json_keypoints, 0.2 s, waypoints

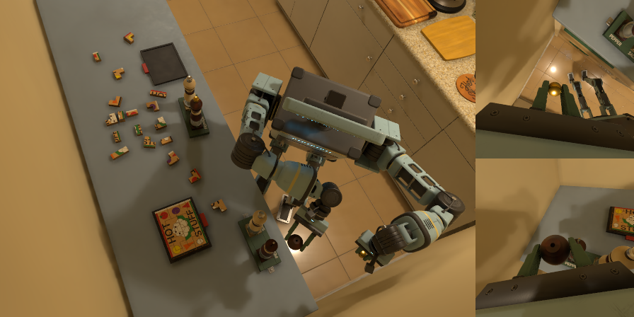R 548 56 270, 75 -20 -63, -25 -97 1, 52. L 496 289 271, 0 0 -100, -41 -91 0, 24. Base. Camera 940 -145 1514, -44 -7 -90, -36 93 10
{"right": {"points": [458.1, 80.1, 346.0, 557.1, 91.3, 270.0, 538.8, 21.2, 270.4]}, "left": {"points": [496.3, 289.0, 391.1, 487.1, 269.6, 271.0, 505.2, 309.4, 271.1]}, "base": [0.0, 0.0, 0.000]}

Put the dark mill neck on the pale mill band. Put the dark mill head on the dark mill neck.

{"right": {"points": [467.0, 46.2, 340.1, 565.3, 54.8, 264.0, 548.4, -10.1, 264.3]}, "left": {"points": [496.5, 288.2, 391.3, 489.8, 274.4, 271.2, 502.8, 303.0, 271.3]}, "base": [-0.1, 0.0, 0.000]}
